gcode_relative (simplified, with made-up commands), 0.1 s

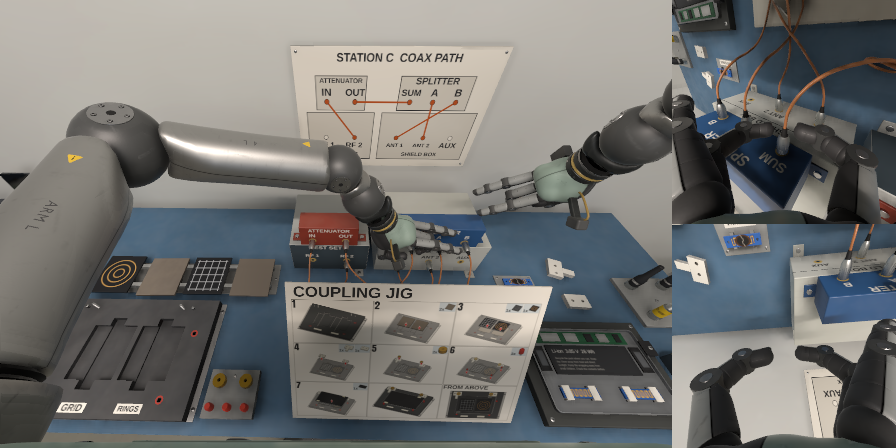R 547 -408 237, 38 0 -93, 2 100 0, 22, tips 0 -20 129, 23 99 133, 0 19 131, -23 103 129. L 491 -180 126, 2 -56 -83, 5 83 -56, 20, tips 0 20 129, 23 -97 133, 0 -18 130, -23 -98 133. Base. Head 0 49. Camera 133 -2 648, 66 0 -75, 0 -100 0

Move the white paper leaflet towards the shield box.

T1 G91 G1 X0.0 Y0.0 Z0.0 A0.0 B0.0 C0.0 S21.8
T2 G91 G1 X-2.3 Y0.6 Z14.7 A0.0 B-0.3 C-0.6 S32.0
T2 M100 (middle) 0.0 1.1 0.8
T2 M100 (ring) 0.0 -1.5 -0.6
M100 (base) -0.3 0.1 0.0
